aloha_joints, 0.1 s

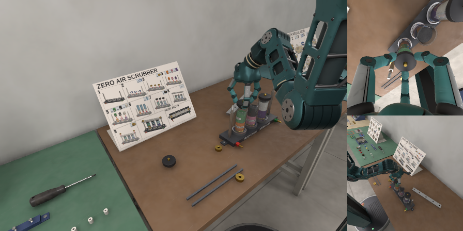R joints 38 -6 124 30 -91 136, 344 -136 968, 0 -1 -100, -97 -25 0, 46, tips 0 -30 152, 27 16 152, -27 16 152. Torso joints 811. Base. Camera -55 435 1336, 72 -44 -53, -56 -83 -8
[0.661, -0.096, 2.173, 0.528, -1.596, 2.376, 0.31, 0.000, -0.030, 0.152, 0.027, 0.016, 0.152, -0.027, 0.016, 0.152, 0.811, 0.000, 0.000, 0.000]

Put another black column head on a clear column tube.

[0.658, -0.102, 2.154, 0.526, -1.573, 2.367, 0.21, 0.000, -0.021, 0.149, 0.014, 0.008, 0.147, -0.014, 0.008, 0.147, 0.811, 0.000, 0.000, 0.000]
